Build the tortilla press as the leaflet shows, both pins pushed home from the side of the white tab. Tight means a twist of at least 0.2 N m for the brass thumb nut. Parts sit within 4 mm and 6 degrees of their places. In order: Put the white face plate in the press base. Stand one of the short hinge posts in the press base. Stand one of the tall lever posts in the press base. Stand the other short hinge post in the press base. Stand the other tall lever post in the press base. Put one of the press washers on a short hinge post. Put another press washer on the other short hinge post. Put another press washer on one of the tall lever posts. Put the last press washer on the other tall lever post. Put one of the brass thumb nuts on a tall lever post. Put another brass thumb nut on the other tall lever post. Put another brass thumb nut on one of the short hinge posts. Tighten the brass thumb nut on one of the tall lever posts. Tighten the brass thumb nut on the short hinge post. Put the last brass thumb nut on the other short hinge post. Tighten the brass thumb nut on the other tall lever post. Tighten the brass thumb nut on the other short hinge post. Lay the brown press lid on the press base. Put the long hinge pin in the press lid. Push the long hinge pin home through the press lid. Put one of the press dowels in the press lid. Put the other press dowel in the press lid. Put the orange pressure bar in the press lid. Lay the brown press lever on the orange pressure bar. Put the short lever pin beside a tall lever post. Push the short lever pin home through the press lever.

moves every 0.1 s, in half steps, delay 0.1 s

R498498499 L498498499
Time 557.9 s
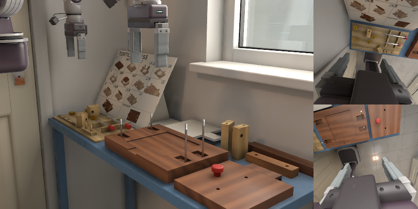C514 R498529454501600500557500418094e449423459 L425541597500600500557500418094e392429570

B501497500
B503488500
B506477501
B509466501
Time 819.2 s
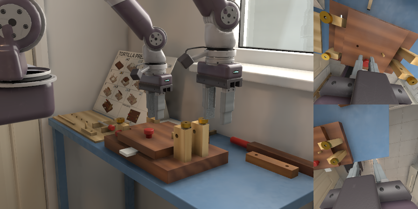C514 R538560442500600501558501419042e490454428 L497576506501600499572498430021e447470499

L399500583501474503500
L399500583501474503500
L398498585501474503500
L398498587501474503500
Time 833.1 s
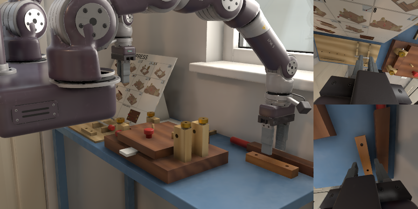C514 R584594475499600499581501559050e536495448 L473561572500600500558500418018e445455531

hold
hold
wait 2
R501496498
hold
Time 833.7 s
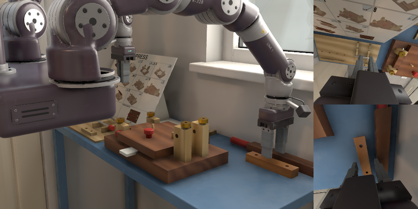C514 R584595476500600500581500559050e536496448 L473561572500600500558500418018e445455531

R499498497
hold
R499498497
hold
R496506499502500501500
R489524500
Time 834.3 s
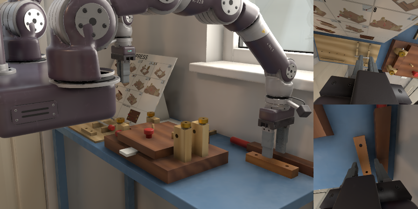C514 R584595475500600500581500559050e536496448 L473561572500600500558500418018e445455531

R489536500
R492538499
R496528499
hold
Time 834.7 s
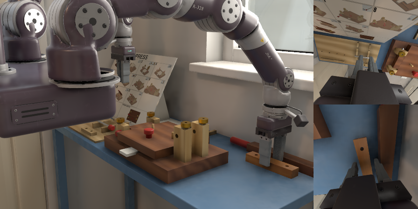C514 R583603475499600500581500559050e536502448 L473561572500600500558500418018e445455531

hold
hold
hold
R498498499500500500460
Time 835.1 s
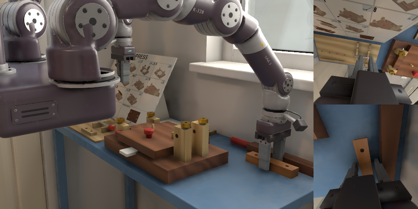C514 R583603476500600500581500559050e536502448 L473561572500600500558500418018e445455531

R498498499500500500460
R498498499500500500460
R499498497500500500490
R499498497500500500490
R498498499500500500490
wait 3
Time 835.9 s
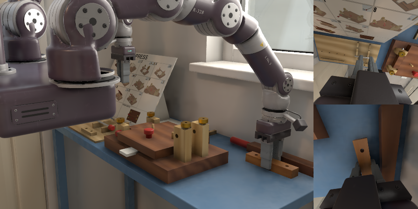C514 R583603476500600500581500559031e536502448 L473561572500600500558500418018e445455531

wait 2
R499484497
R499466497
R501444498
R500424500
